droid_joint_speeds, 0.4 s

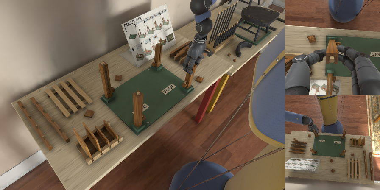R joints 76 66 -115 134 -65 -30 85, 399 -350 942, 0 0 -100, 37 93 0, 26, tips 0 -26 176, 15 22 178, -15 22 178. Torso joints 941. Base. Camera 317 528 1694, 26 -59 -77, -91 -42 2

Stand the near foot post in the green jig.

[-0.04, -0.01, 0.00, -0.04, 0.04, -0.03, -0.04, 0.93, 0.000, 0.000, 0.000, 0.000, 0.000, 0.000, 0.000, 0.000, 0.000, 0.000, 0.000, 0.000, 0.000]
